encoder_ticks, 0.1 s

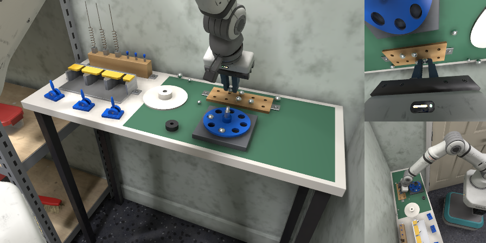R joints -18 47 92 9 17 -15, 705 216 802, 37 17 -91, -42 91 0, 14. Torso joints 443. Camera 189 -224 1192, 49 63 -60, 78 -63 -2
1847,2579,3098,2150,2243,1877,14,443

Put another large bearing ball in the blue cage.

1868,2516,3198,2155,2218,1879,0,443
